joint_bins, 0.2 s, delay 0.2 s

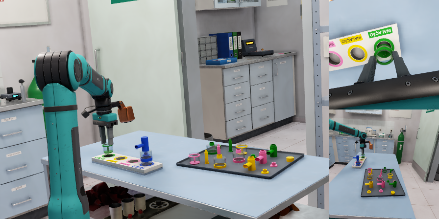R joints -36 2 106 0 72 41, 548 351 84, 0 0 -100, 9 100 0, 38. Camera -708 -1081 530, 74 65 -17, 64 -76 -8

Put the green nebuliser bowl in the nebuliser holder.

128 128 130 128 126 127 78
